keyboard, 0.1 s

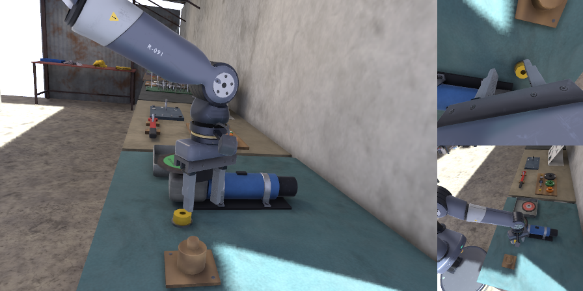R -4 263 536, 1 100 0, -77 1 -64, 54. Camera 320, 3 27 96, 99 -10 0

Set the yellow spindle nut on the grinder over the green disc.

> a2 e4
